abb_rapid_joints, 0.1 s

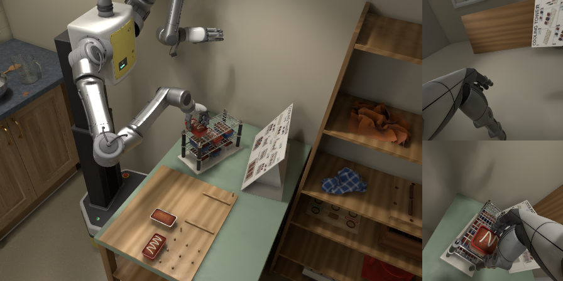R joints 36 53 -46 135 55 -69 18, 505 -120 259, 0 0 -100, 52 85 0, 49, tips 13 17 134, 25 82 135, 6 83 135, -11 84 131. L joints 144 24 -128 139 -107 101 -73, 457 231 515, 31 88 -37, -92 18 -35, 104, tips 9 10 133, 25 -112 135, 6 -113 135, -11 -113 131. Torso joints 931. Camera 836 -1296 1245, -16 74 -66, 96 27 7
T_ROB_R: MoveAbsJ [35.9,52.7,-46.0,134.9,54.6,-69.1,18.0], vmax, fine, tool0;
T_ROB_R: g_MoveTo 49.3;
T_ROB_R: Set_thumb [13.1,17.1,133.9];
T_ROB_R: Set_index [24.7,82.3,135.5];
T_ROB_R: Set_middle [6.5,83.0,135.1];
T_ROB_R: Set_ring [-11.3,83.6,131.4];
T_ROB_L: MoveAbsJ [143.8,24.0,-128.2,139.1,-107.1,101.1,-72.5], vmax, fine, tool0;
T_ROB_L: g_MoveTo 103.7;
T_ROB_L: Set_thumb [8.8,9.9,133.1];
T_ROB_L: Set_index [24.9,-112.5,134.8];
T_ROB_L: Set_middle [6.5,-112.5,135.3];
T_ROB_L: Set_ring [-11.4,-113.3,131.3];
Set_torso [930.7];

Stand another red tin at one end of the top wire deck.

T_ROB_R: MoveAbsJ [38.7,47.5,-48.4,133.0,51.5,-71.3,20.9], vmax, fine, tool0;
T_ROB_R: g_MoveTo 34.4;
T_ROB_R: Set_thumb [14.1,32.2,131.8];
T_ROB_R: Set_index [24.0,73.8,134.4];
T_ROB_R: Set_middle [6.4,78.5,134.1];
T_ROB_R: Set_ring [-11.2,81.0,130.6];
T_ROB_L: MoveAbsJ [143.8,23.9,-128.1,139.1,-106.9,101.2,-72.5], vmax, fine, tool0;
